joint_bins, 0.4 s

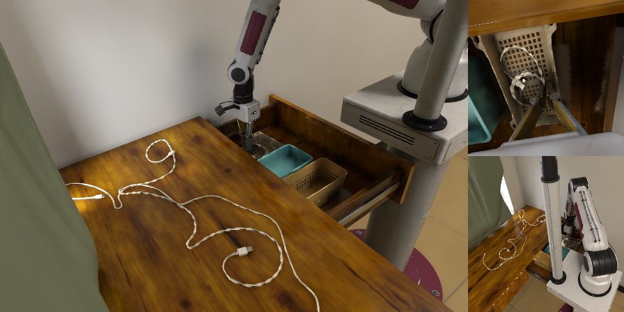R joints -42 59 98 0 23 -52, 407 351 30, 0 -1 -100, 100 7 0, 3. Camera -344 846 647, 70 -41 -59, -55 -83 -8

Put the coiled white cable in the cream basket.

128 128 128 128 128 128 29
